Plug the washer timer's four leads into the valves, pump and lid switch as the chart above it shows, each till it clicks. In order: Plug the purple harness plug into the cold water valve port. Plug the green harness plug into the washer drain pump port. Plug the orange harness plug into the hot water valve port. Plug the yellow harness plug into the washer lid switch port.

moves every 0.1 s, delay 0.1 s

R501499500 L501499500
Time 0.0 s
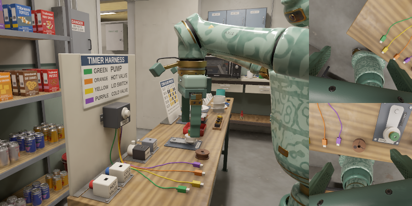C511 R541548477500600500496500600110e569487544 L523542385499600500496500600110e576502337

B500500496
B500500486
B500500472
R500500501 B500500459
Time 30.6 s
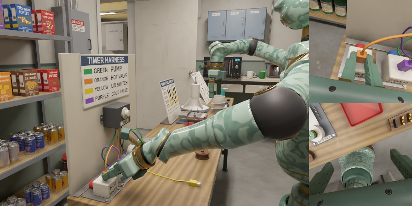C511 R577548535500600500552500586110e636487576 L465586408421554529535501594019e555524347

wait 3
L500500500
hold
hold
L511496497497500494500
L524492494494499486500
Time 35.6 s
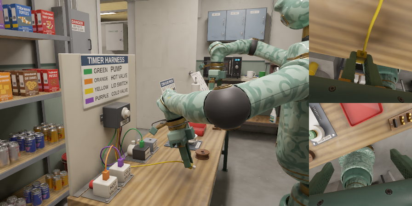C511 R577548535500600500552500586110e636487576 L530586430524597490537501593017e540526367

L477478551510500524500
L475482556510500525500
L473486559511500525500
L472489560511500525500
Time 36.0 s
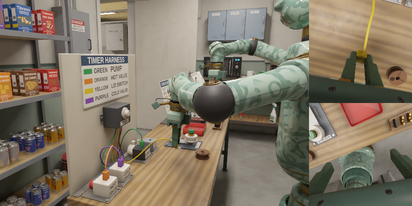C511 R577548535500600500552500586110e636487576 L519578452489599503537501593017e535525376

L472493559511500526500
L473497557511500526500
L474501552510500526500
L475504546510500526500
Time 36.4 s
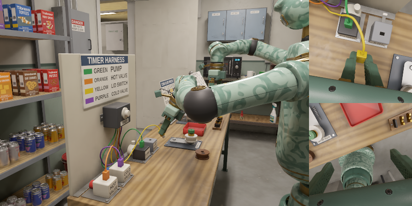C511 R577548535500600500552500586110e636487576 L507575476455588517536500593017e532529392

L477507538511500526500
L480510530510500525500
L487510518508500521500
L493509509506501515500
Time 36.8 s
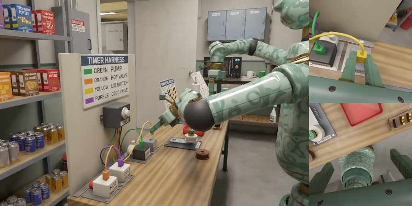C511 R577548535500600500552500586110e636487576 L498578491428564527535500594017e533539403

L497506503503501508500
L499503500501500503500
hold
hold
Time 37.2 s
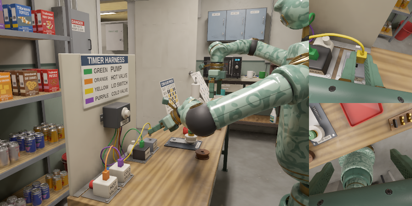C511 R577548535500600500552500586110e636487576 L497580493422554530535499594017e535543404

L501503497
L501505496499500501500
L501506496
L501506497
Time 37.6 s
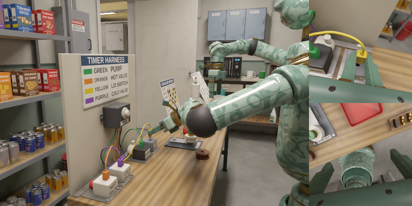C511 R577548535500600500552500586110e636487576 L497581492421554530535500594017e535543404

L501506498
L500505499
L500505500
L500505500
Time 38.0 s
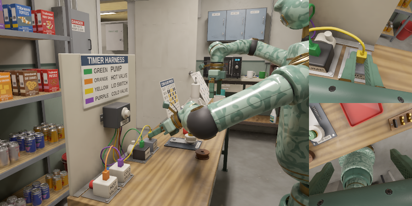C511 R577548535500600500552500586110e636487576 L497584491421554530535500594017e536545403

L501504499
hold
hold
L500506499
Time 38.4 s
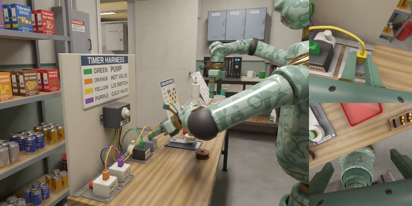C511 R577548535500600500552500586110e636487576 L497584491421553530535500594017e536545403

L500509499
L500511499
L500512499499500498500
L500512499
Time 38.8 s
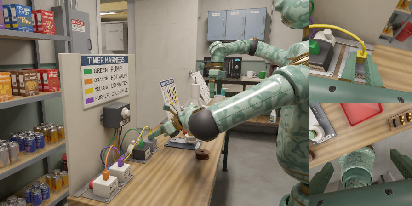C511 R577548535499600500552500586110e636487576 L497586491420553530535500594017e536546403

L501509499
hold
hold
L500504499
L500499499e497495500
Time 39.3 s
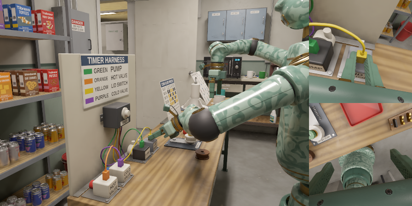C511 R577548535499600500552500586110e636487576 L497586491420553530535500594017e536546403

L501498499
hold
hold
hold
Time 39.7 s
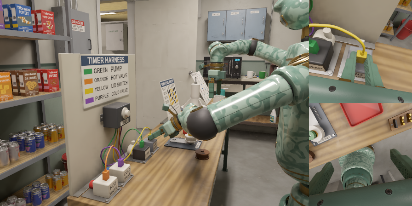C511 R577548535500600500552500586110e636487576 L497586491422554530535500594017e536545403

L501499499500500500517
L501500499
hold
hold
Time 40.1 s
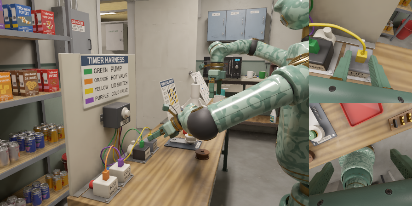C511 R577548535500600500552500586110e636487576 L497586491422554530535500594034e536545403

hold
hold
L500499500
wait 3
L513495495499500497500
L525490490497500494500
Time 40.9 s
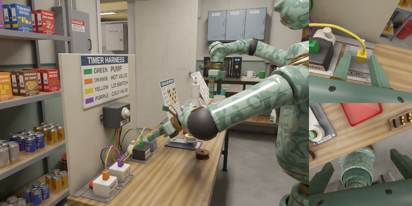C511 R577548535500600500552500586110e636487576 L497586491422555530535500594034e536545403

L535485486496500492500e499496492
L539483485496500490500e499495493
L541482485496500489500e499496496
L540482485496499490500e498496499
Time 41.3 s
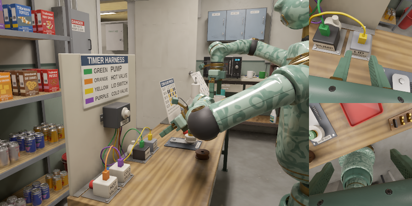C511 R577548535500600500552500586110e636487576 L512580486430566527536500593034e536544400

L532484487496499492500
L523488490497500494500
L513493495
L505497498499499498500
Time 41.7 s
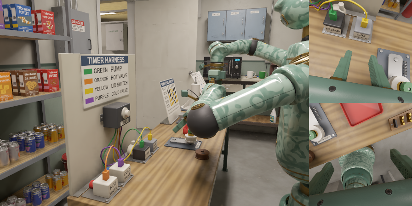C511 R577548535500600500552500586110e636487576 L524574481437573525536500593034e535542399

hold
hold
hold
hold
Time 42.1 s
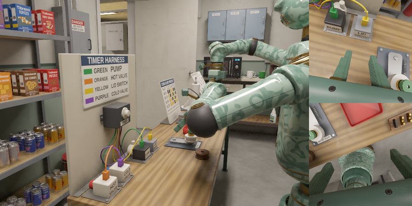C511 R577548535500600500552500586110e636487576 L525574481437574524535500594034e535542400

hold
hold
hold
hold
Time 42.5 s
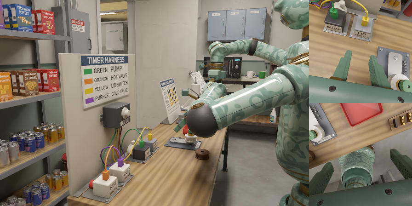C511 R577548535500600500552500586110e636487576 L525574481437574523535500594034e535542400

hold
hold
hold
hold
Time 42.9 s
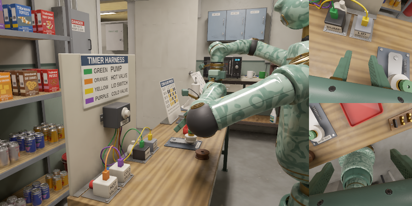C511 R577548535500600500552500586110e636487576 L525574481437574523535500594034e535542400

done
